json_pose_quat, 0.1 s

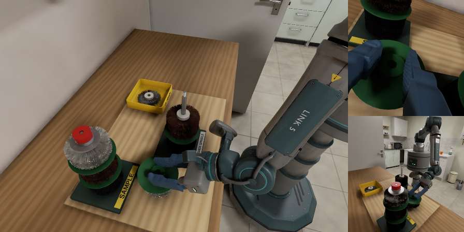R 668 360 953, 86 -20 -47, -22 -97 2, 35. Camera 604 626 1443, 7 -67 -74, -99 -11 1
{"arm": {"position": [0.668, 0.360, 0.953], "rotation": [0.065, 0.853, -0.092, 0.510], "gripper": 0.035}}

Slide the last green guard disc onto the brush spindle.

{"arm": {"position": [0.668, 0.359, 0.952], "rotation": [0.067, 0.853, -0.090, 0.510], "gripper": 0.025}}
